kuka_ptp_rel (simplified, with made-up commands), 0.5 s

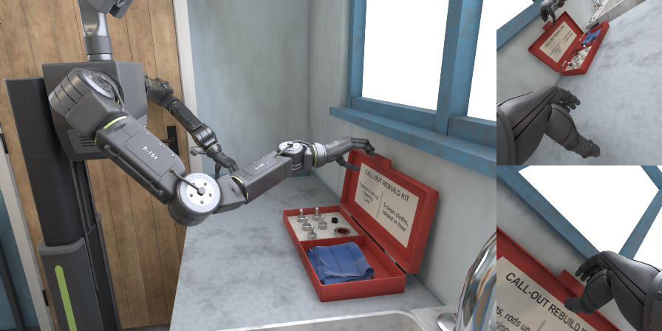R joints 41 17 -44 80 -41 -39 75, 722 -102 261, 81 0 -58, 58 1 81, 40, tips 12 13 105, 18 66 105, 3 66 105, -11 66 102, -23 68 92. L joints 43 87 -87 127 30 -21 38, 359 279 97, 4 -3 -100, -82 57 -5, 72, tips 13 3 104, 17 -82 105, 4 -82 105, -10 -82 102, -24 -82 89. Torso joints 811. Base. Camera 348 -926 514, 8 96 -28, 99 -9 -5

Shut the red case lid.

R: PTP_REL {A1 0.61, A2 -0.70, A3 0.37, A4 -1.81, A5 -0.61, A6 1.09, A7 0.84}
R: GRIP(40.0)
L: GRIP(72.5)
